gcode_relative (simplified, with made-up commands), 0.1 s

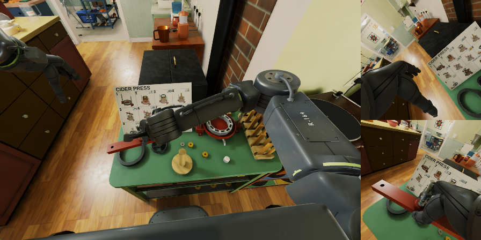R 380 105 232, -13 34 -93, 97 22 -6, 26, tips 12 20 104, 17 59 105, 3 59 105, -11 58 102, -23 58 92. L 463 276 412, 0 0 -100, -100 0 0, 81, tips 13 10 103, 18 -89 104, 3 -89 105, -11 -90 102, -24 -88 86. Base. Head -6 52. Camera 129 -6 647, 62 -6 -78, -10 -99 0

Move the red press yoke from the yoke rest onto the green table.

T1 G91 G1 X-6.9 Y6.2 Z-16.8 A0.2 B0.2 C1.6 S10.9
